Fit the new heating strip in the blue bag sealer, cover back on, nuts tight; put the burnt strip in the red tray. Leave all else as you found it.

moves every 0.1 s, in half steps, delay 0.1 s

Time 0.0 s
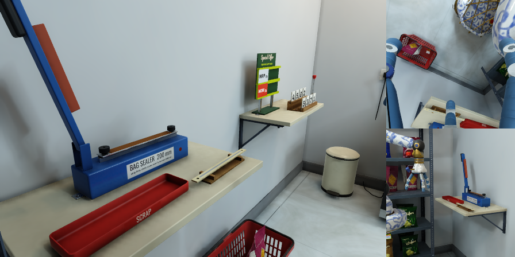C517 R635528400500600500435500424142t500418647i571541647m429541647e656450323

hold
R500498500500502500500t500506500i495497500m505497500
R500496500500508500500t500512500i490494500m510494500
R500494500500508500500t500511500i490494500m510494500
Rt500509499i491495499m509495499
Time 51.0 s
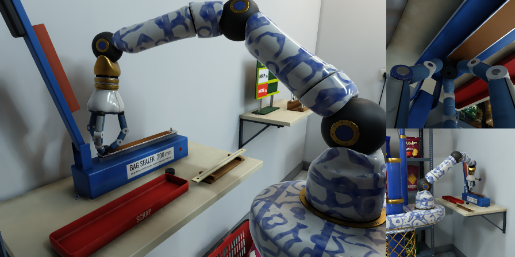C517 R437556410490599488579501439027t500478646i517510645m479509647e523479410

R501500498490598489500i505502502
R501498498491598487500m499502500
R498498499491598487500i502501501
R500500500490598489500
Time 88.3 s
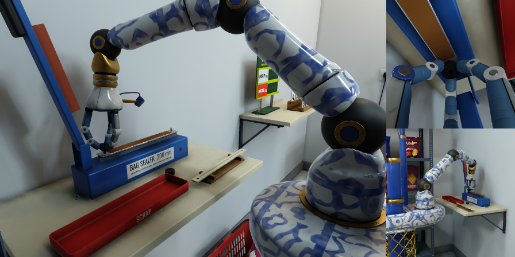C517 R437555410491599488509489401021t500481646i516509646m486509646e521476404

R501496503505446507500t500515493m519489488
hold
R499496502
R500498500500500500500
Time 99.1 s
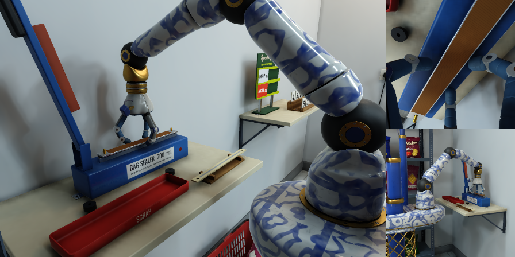C517 R455562435499600499424500565055t500464637i531518637m469518637e522472396

Ri492495496m509495496
Rt500508498i497498498m504498498
Rt500506499i497498499m503498499
Rt500497503i497498499m502499499
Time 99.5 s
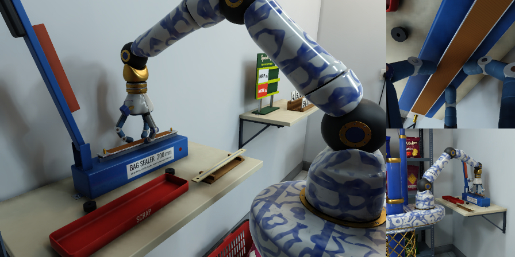C517 R455562435499600499424500565041t500471633i525515633m476515633e522472396

Rt500498501i495496497m505497497
Rt500498501
Rt500502498i495497498m504497498
hold
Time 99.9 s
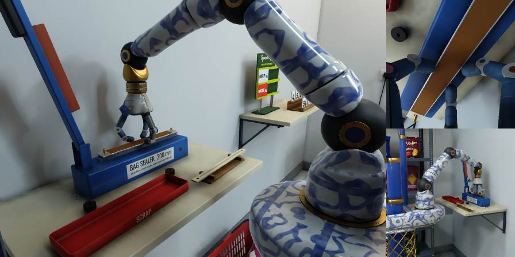C517 R455562435499600499424500565037t500469635i521513631m480513631e522472397

Rm502497500
hold
Rt500502499i499497500
Rm502497499
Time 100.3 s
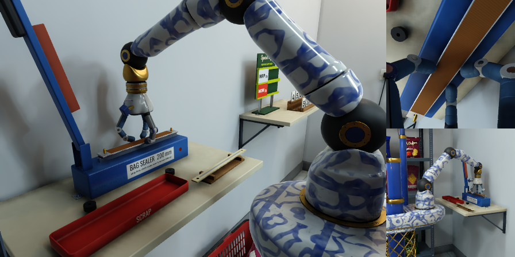C517 R455562435499600499424500565035t500469633i519513631m480513632e522472397

R501494498
R500486500t500502499
R502476501i500497499
R503470499m501497499
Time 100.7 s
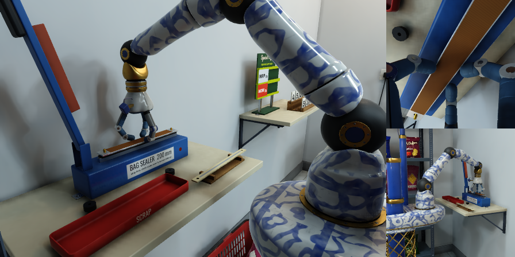C517 R455559435499600499424500565035t500469633i519512632m481512632e522471396

R501470498
R501474498t500502498i499498499m501498499
R500486500
R499494502
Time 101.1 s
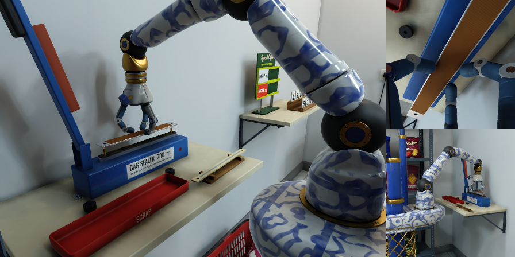C517 R456555435499600499424500565035t500469633i519512632m481512631e523470395

hold
hold
R521500503
R546500506500496500500
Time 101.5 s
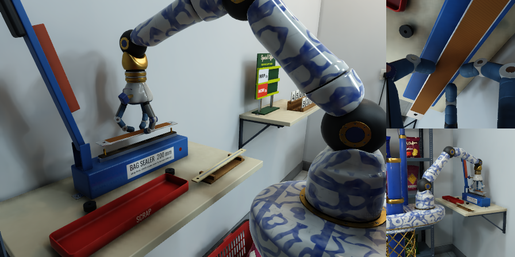C517 R457555435499600499424500565035t500469633i519512632m481512631e524469395

R574500513500492500500
R592506517500492500500
R601516520500490500500
R603526521500488500500
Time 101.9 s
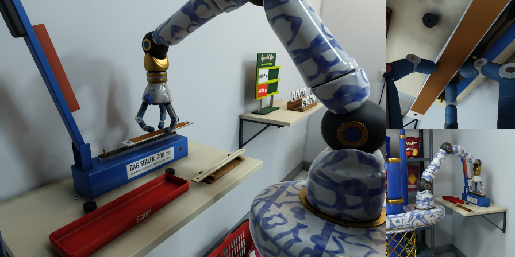C517 R475556438499600500420499560035t500469633i519512632m481512631e536461394

R601536524499486497500
R594544525499484497500
R576562526501480498500
R557576525500476500500
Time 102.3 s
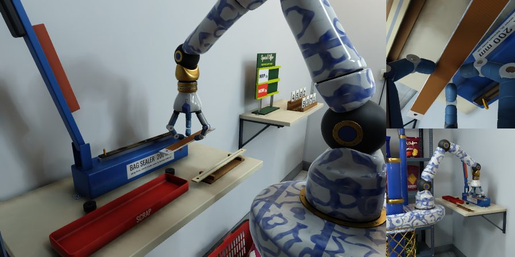C517 R495567444499600500413499550035t500469633i519512632m481512631e543459396

R531578519500480500500
R513566511500490500500
R504548502501496498500
R500530500
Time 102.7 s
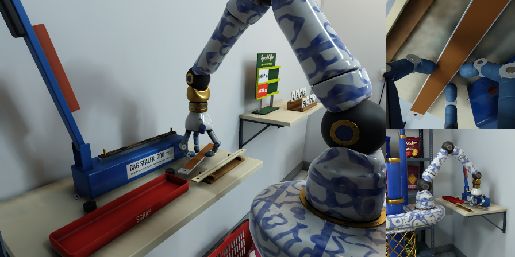C517 R500581446499600499409500541035t500469633i519512632m481512631e540463403

R500514500
hold
hold
R500500500
Rt500502499
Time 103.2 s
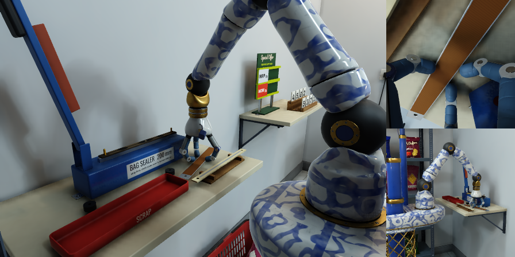C517 R500583446500600499409500541035t500469632i519512632m481512631e539464404

Rt500501500i500499500m500499500
Rt500499501i501500500m499500500
Rt500498502i501501500m499501500
Ri502501500m498501500
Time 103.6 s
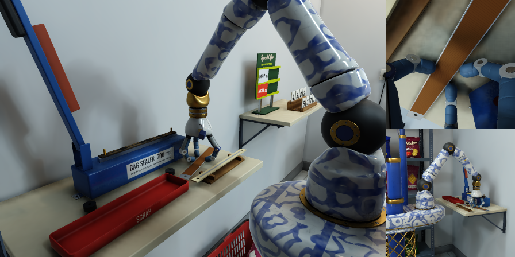C517 R500583446500600499409500541035t500468633i519512632m481512631e539464404

Rt500497504i503502500m497502500
Rt500496506i506503500m494503500
Rt500495505i509504503m491504503
Rt500494505m492504504
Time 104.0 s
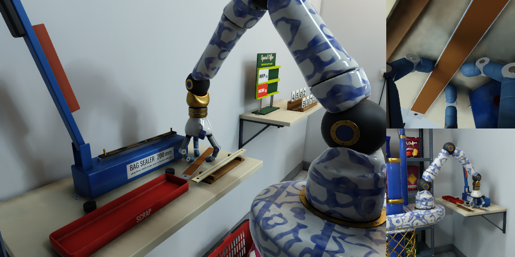C517 R500583446500600499409500541042t500467636i523514632m477514632e539464403

Rt500492503i505502503
Rt500495501
Rt500494500i501501501
R501502498t500495499
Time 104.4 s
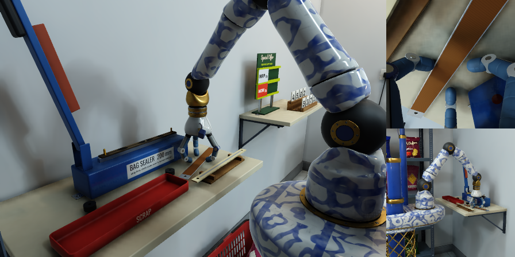C517 R500583446500600499409500541053t500465636i530517635m470517635e539464403

R501486498t500494500
R499464497499502502500
R495438491500512500500t500501502
R485422484500520500500t500504501
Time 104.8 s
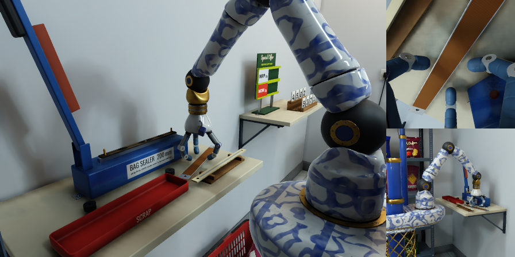C517 R499578446500600499409500542057t500460636i530517636m470518635e542461400

R462422477500524500500t500506499
R439434475500522500500
R421450475500518500500
R411464477500514500500
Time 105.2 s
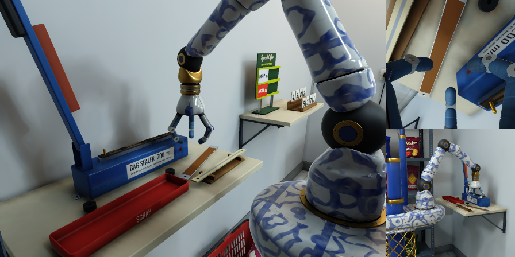C517 R490562441499600500418500557053t500465636i530517636m470518635e541459394

R404476478500510500500
R403482480500508500500
R408486483499508502500
R414490485499508502500
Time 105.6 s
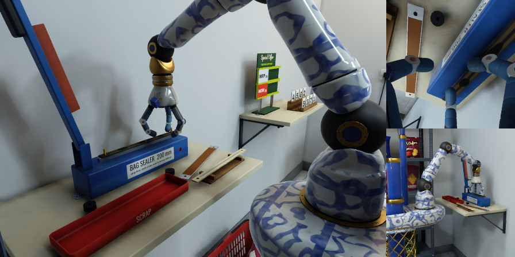C517 R469557437500600500422500563053t500466636i530517636m470518635e530465395

R433494488
R457496493
R479496497
hold
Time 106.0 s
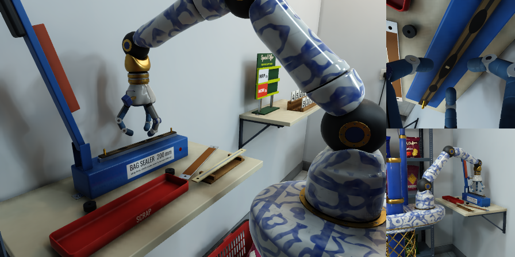C517 R456555435500600500424500565053t500466636i530517636m470518635e524470395

hold
hold
R502512501t500501499i498499497m502498497
R502526501t500504497i496497497m504497497
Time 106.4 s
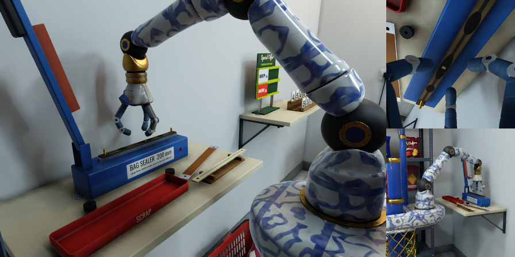C517 R456556434499600500424500565052t500466635i529517635m471517635e523470395

R500532500
R500530500t500502500i499500500m501500500
R500528500t500502500i496498498m504498498
R500526500t500499500i499500500m501500500
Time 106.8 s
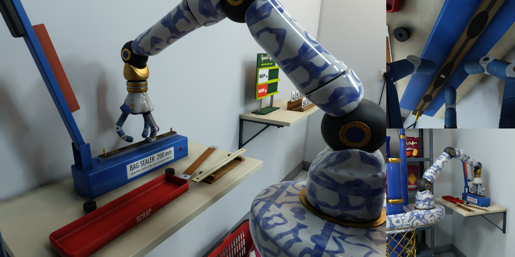C517 R456564434499600500424500565043t500470634i525515632m475515632e522471396

R500516500t500500499i497498499m503498499
Rt500504498i493496497m507496497
Rt500499500i500499500m500499500
Rt500501500i503501501m497501501
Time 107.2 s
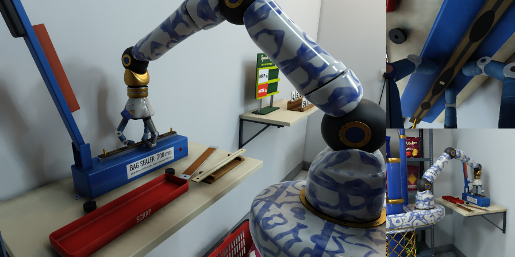C517 R456565434499600500424500565036t500471632i521512631m479512631e521472397

Rt500503500i500500502m500500502
Rt500506500i497498501m503499501
Rt500506500i496498500
Rt500505500i495498500m504498500
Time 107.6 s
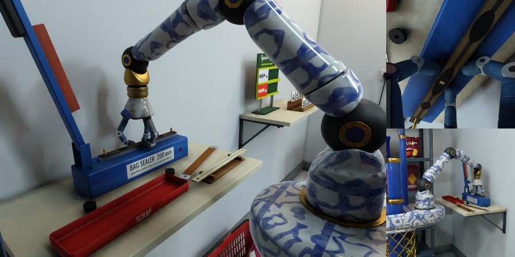C517 R456565434499600500424500565032t500476633i521512633m479512632e521472397

Ri496498500m504497500
Rt500503500
Rt500500499i498499499m502499499
Rt500501498i497498497m502498497
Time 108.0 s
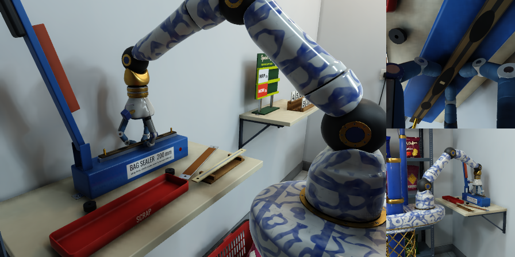C517 R456565434499600500424500565027t500477633i518511633m482511633e521472397

hold
Rt500504498i497497498m503498498
Rt500504499i498498500m502498500
hold
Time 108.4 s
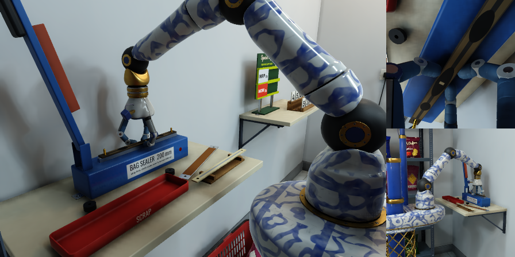C517 R456565434499600500424500565025t500478632i516510632m484510631e521472397

Ri499498500
Ri499497499
R500492500
R500484500
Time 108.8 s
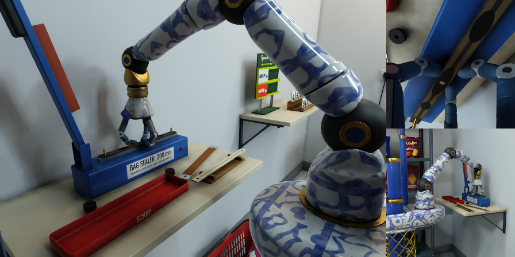C517 R456564434499600500424500565025t500478632i516510632m484510632e522472397

R500476500m501498499
R502470501t500502499i498498499m502498499
R502470501
R500472500
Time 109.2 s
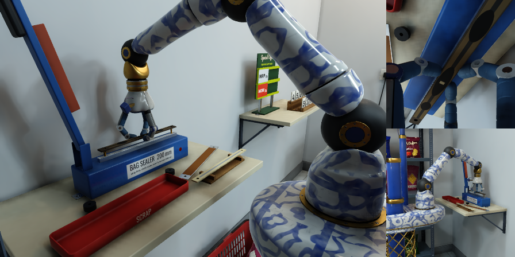C517 R456559435499600500424500565024t500477633i516510632m484510632e523470396

R500484500
hold
hold
Rm501499499
R502498496
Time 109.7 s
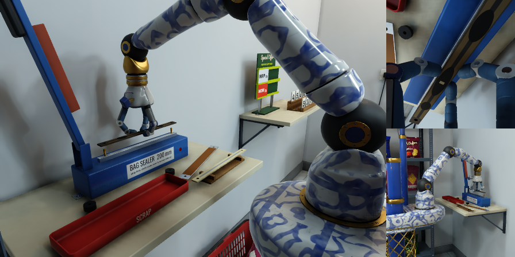C517 R456557435499600500424500565024t500477633i516510632m484510632e523470396

R505490485500498500500
R509480467500494500500
R512480439497490501500
R514488416494488504500
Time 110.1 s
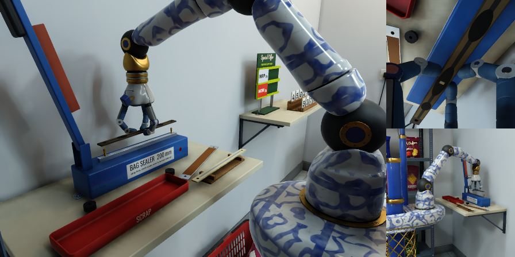C517 R458554427499600499421500562024t500477633i516510632m484510631e527466392

R509500402492492507500
R505510398489496508500
R498520397487500509500i499498499m500498500
R496526398487502509500
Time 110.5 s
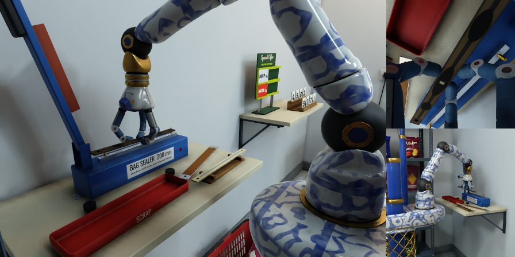C517 R458556405493599492419499559024t500477633i516510632m484510631e533460385

R498530399488504507500
R500534402488504507500
R505542407488504506500
R509552416491506505500
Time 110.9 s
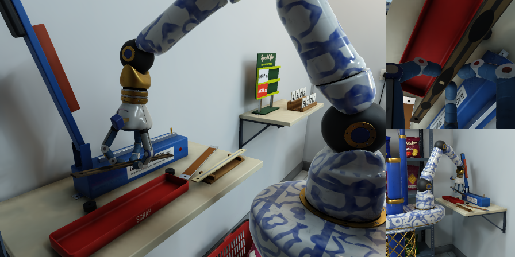C517 R458564384487598484421500561024t500477633i516510632m484510632e534459381

R509556440
R509556467
R506546487
R502532496
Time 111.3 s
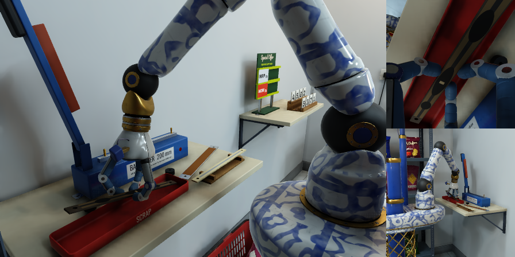C517 R460575375486597483422500563024t500477633i516510632m484510632e530461380

R500516500
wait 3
Rt500501499i499499499m501499499
Rt500501500i499500500m501500500
Rt500499500i501501500m499501500
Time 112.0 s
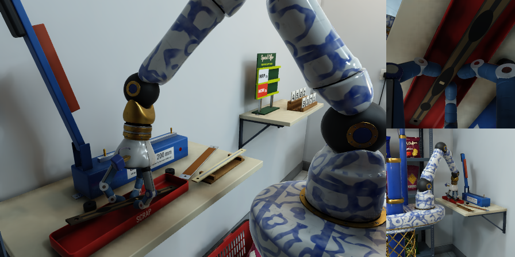C517 R460578375486597482422500563024t500477633i516510632m484510632e529462380

Rt500498500i502501500m498501500
Rt500497500i503501500m497501500
Rt500497500i503501500m497501500
Rt500494499i508504500m493504500
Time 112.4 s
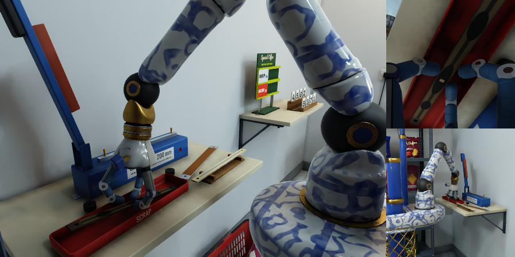C517 R460577375486597482422500563029t500474633i517511632m482511632e529462380

R501496503t500496500m493503501
R507482508t500498500
R518468518
R540468541504500497500i502500501
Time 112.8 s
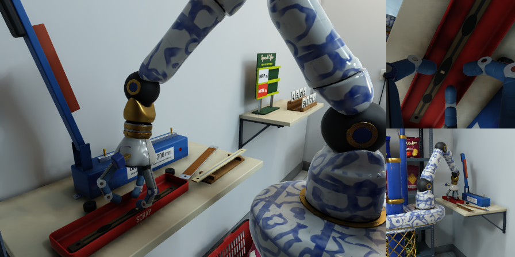C517 R461575376486597482422500563042t500470633i524515632m475514633e532460380

R561480563504500495500
R574488573507500495500
R580492578511500492500
R580496578511500490500
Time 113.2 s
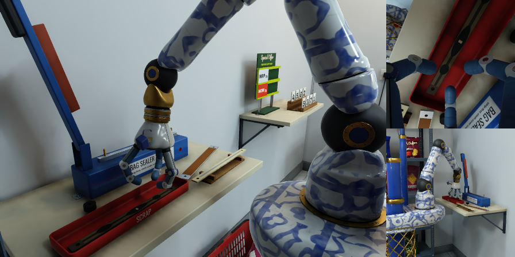C517 R475571389488598487422499563043t500470633i526515633m475514633e542455381

R580498578511500490500
R579498580511500490500
R579498580509500491500
R580500578509498491500
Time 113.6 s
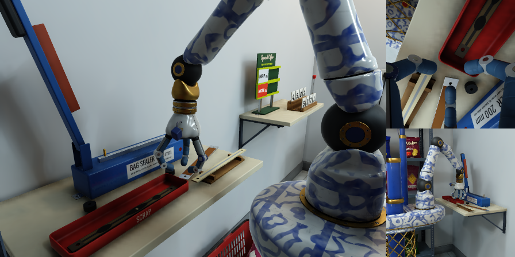C517 R494570409495600494422500563043t500470633i526515633m475514633e549453382

R582500579511498490500
R578502577
R572502572
R556500558
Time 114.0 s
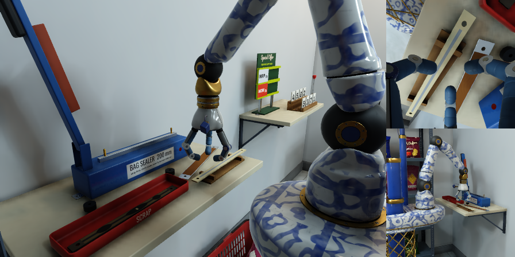C517 R511571425499600499422500562043t500470633i526515633m475514633e554452384

R539500539
R520500518
hold
hold
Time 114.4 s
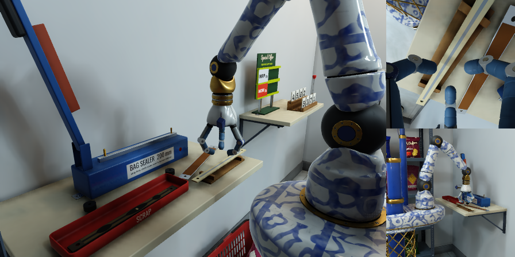C517 R517571430499600499422500562043t500470633i526515633m475514633e555452386

hold
R500512500
R502526501
R500534500
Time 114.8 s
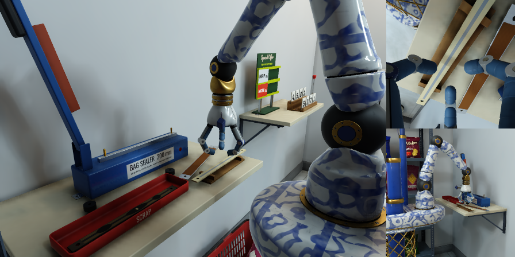C517 R517572430499600499422500562043t500470633i526515633m475514633e554453387

R501534498
R501532498
R502528501
R500516500
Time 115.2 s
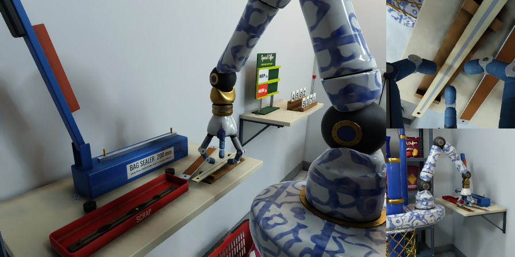C517 R517580430500600499422500562043t500470633i526515633m475514633e550455391

hold
hold
hold
Rt500504500i497499500m503499500
Rt500506500i495498500m505498500
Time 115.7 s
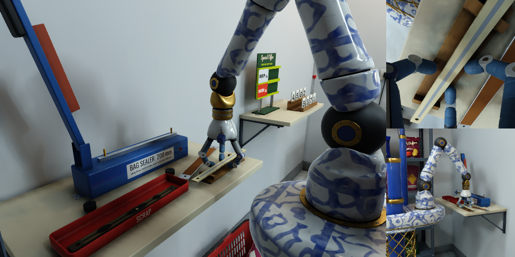C517 R517581430499600499422500562043t500470633i526514633m475514633e550455391

Rm505497500
Rt500504500i495497500m504497500
Rt500503500i496497500m504497500
Ri496497500
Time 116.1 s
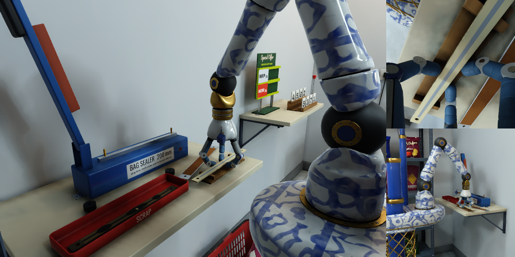C517 R517581430499600499422500562031t500477633i520512633m480512633e550455391

Rt500499499i499499499m501499499
Rt500501498i497498497m503498497
Rm503498497
Rt500504498i497498498m504498498
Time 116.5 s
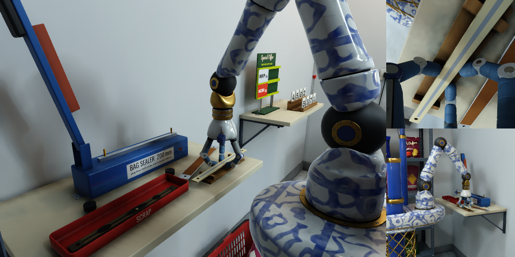C517 R517581430499600499422500562027t500477632i518510632m482510632e550455391

Rt500503499i498498500m502498500
hold
Rt500503499
R500498500i498498499m502497499
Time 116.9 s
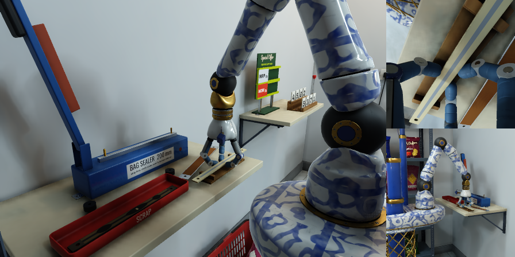C517 R517581430499600499422500562025t500477632i517510632m484510632e550455391

R500494500
R500488500i499498499m501497499
R500484500t500503499
R500482500
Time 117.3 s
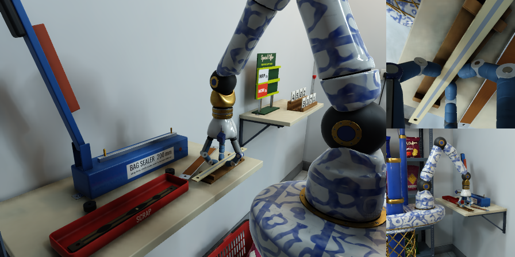C517 R517579430499600499422500562024t500477632i516510632m484509632e551454390

hold
hold
Ri500497500m500498500
hold
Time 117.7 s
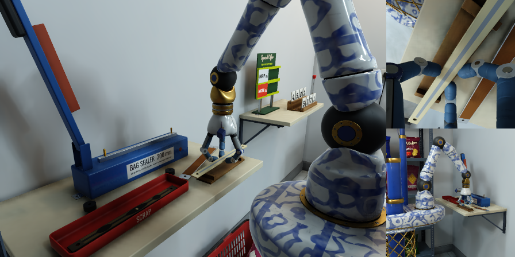C517 R517577430499600499422500562025t500477633i516510632m484509632e552454389

R499496502
R485488504500504500500
R468476507500506500500
R444464511500504500500
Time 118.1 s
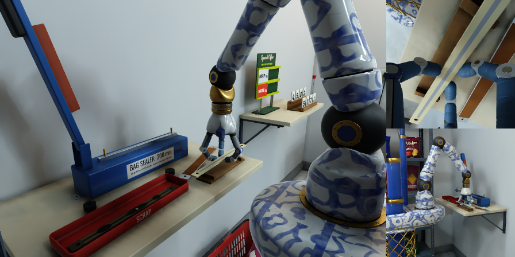C517 R513575431499600499423500564025t500477633i517509632m484509632e551454389

R425456513500502500500
R413454511
R405454508
R402456506
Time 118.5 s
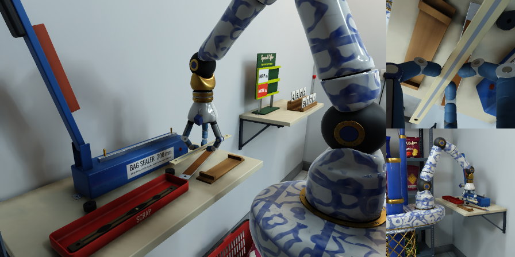C517 R498566433500600499424500565025t500477633i517509632m484509632e545456389

R403458504
R401462503
R401470503
R404480505
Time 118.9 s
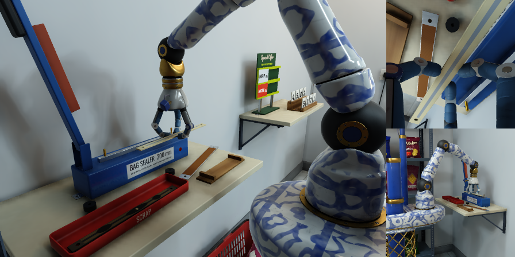C517 R476557434500600499424500565025t500477633i517509632m484509632e535462392

R409490505
R429504506
R452510503
R479508503
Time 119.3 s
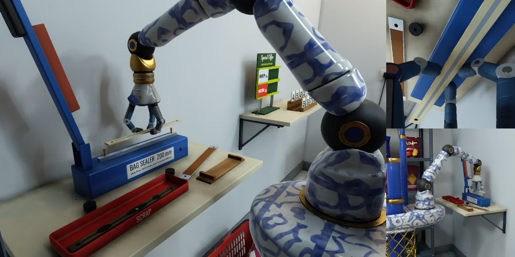C517 R458557435500600499424501565025t500477633i517509632m484509632e524470396

R495502502
hold
hold
R500504500499502502500
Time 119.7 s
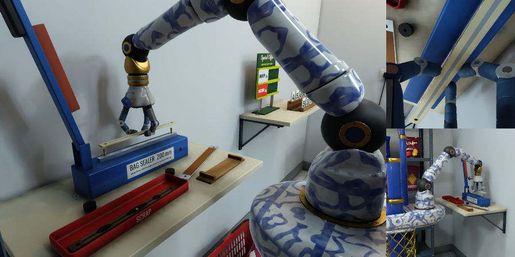C517 R457557436499600499424500565025t500477633i517509632m484509632e523470396

R498506499
R496508498499502502500
R497508496
hold
